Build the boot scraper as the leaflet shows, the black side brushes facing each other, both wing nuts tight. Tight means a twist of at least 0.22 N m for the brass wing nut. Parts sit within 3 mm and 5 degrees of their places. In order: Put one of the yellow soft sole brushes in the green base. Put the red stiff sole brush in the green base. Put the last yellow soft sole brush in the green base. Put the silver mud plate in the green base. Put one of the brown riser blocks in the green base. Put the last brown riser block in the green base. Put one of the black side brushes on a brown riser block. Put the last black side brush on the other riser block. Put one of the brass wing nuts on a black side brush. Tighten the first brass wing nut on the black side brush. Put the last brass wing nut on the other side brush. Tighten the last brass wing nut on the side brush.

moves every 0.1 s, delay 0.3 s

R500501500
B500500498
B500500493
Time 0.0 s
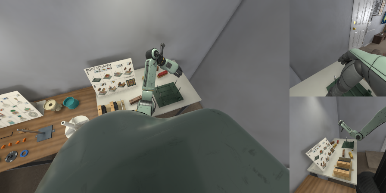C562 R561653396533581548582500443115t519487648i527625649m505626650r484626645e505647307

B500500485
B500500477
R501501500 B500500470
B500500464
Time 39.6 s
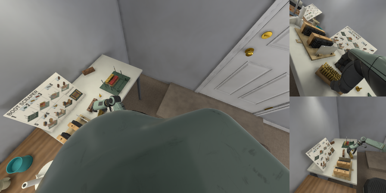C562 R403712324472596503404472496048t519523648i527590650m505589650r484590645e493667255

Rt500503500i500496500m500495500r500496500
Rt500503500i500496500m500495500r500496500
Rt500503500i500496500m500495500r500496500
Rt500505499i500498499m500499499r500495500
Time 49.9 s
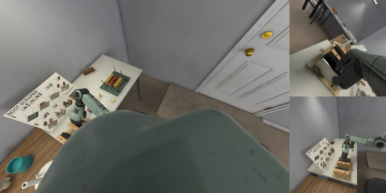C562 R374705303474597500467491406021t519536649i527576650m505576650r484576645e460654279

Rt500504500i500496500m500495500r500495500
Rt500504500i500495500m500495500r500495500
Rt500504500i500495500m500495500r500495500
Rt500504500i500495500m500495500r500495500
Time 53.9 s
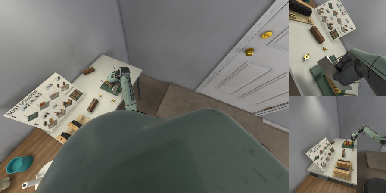C562 R437687384502596528401497515000t521546648i529565650m506563648r484560645e487658287

R504509513t501533485m500495498
R500509504
R498507500
R499506499501500500500
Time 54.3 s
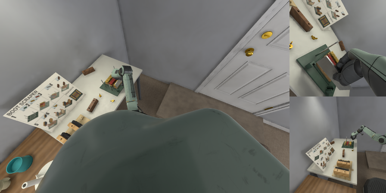C562 R443690398506594533405495532000t521546648i529565650m506563648r484560645e488656292

R499504499
R500503499
hold
R500501500
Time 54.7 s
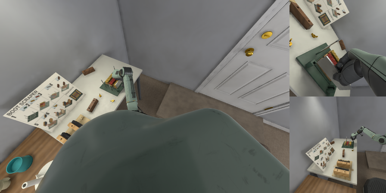C562 R442694399506594533405494532000t521546648i529565650m505563648r484560645e488656292

hold
hold
hold
hold
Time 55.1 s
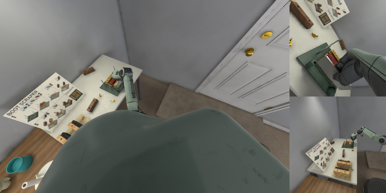C562 R442694399506594534405494532000t521546648i529565650m505563648r484560645e488656291

R500499499
hold
R500499499
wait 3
R500501500499499498500
R499502500498499496500
R499504500499499497500
R499507499
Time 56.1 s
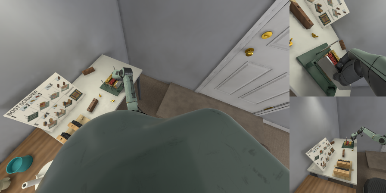C562 R442694398506594533405495532000t521546648i529565650m505563648r484560645e488656291

R500507498500500499500
R500505498
R499504497499500501500
R499505497498500501500
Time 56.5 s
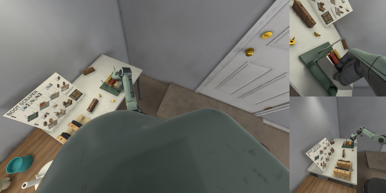C562 R442696398509594532405499531000t521546648i529565650m505563648r484560645e487655292

R500507501496500502500
R501508503494500503500
R502506502494500503500
R501504501496500502500
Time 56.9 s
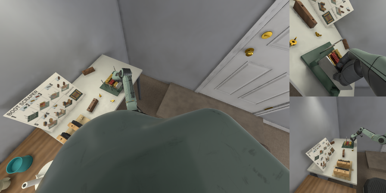C562 R442699398509595530405499531000t520546648i529565650m505563648r484560645e487656292

hold
hold
Rt501533484i497476488r501494497
hold
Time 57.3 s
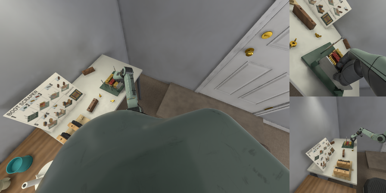C562 R442702398505597523405498531000t520546648i529565650m505563649r484560645e487653296

R500501500
R500506500t501533485i498477489r501495498
R501511500
R501512500
R500510500i496476488
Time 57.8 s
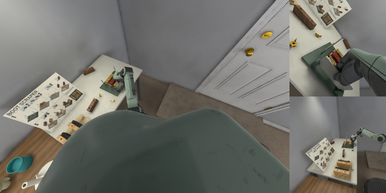C562 R442702398505597523405498531000t520546648i527565650m505563649r484560645e487653297

R500508499
R500505499
R500502500
hold
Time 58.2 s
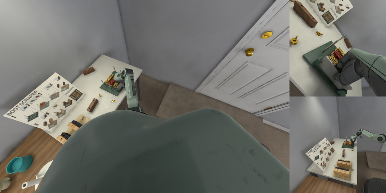C562 R442706399505597523405498531000t520546648i530565650m505563649r484560645e487653297

hold
hold
Rt500517494i498488495m500498499r500497499
Rt500501500i500499500m500499500r500499500
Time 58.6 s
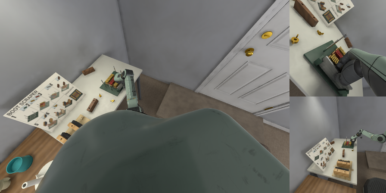C562 R442708399505597523405498531000t520546648i529565650m505563649r484560645e487653297

R500499500t500499500i500501500m500501500r500501500
hold
R501500499t500500499i500501499m500501499r500502500
Rm500502500
Rt500496499i500505499m500506500r500505500
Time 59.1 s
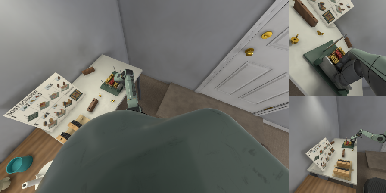C562 R442708399505597523405498531003t520543649i529566650m505564649r484561645e487653297

R500501500t499493500i500509500m500510501r500512500
Ri499509501r500512500
Ri499504501m500505501r500509500
R500495500i499500500
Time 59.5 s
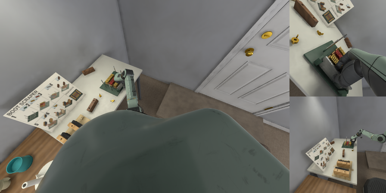C562 R442708399505597523405498531009t520541648i529570649m505568649r484565645e487653297

R500483500
R496471496500500501500t500497501i499503500m500504500r500504500
R489463490501500503500t500493500i499507500m500507500r500507500
R481463482502499505500t500491500i500509500m500510500r500509500
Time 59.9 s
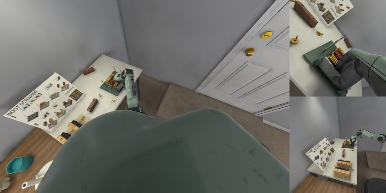C562 R442706399505597523405498531020t520537648i528576650m505575650r484576645e487653297

R473468474502498507500t500491500i500508500m500508500r500508500
R468476469502498509500m500505500
R465482467502498509500
R463488466501498508500
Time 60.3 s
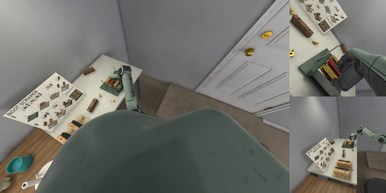C562 R436689393499597525405491530036t519529648i527584650m505584650r484584645e487655293

R461494465500498507500
R461501465499497505500
R462506466498496503500
R462511466497496501500
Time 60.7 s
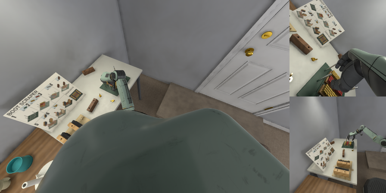C562 R422682380488595528406480527043t519525649i527587650m505587650r484588645e485660283

R461513467496497500500
R462516467493497498500
R462518468491497496500
R463519470491497495500
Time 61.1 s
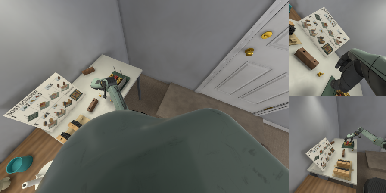C562 R405684364483595525406477523043t519525649i527587650m505587650r484588645e483662275

R466520472490498494500
R471520476491498495500
R476518482493499496500
R485515488495499498500
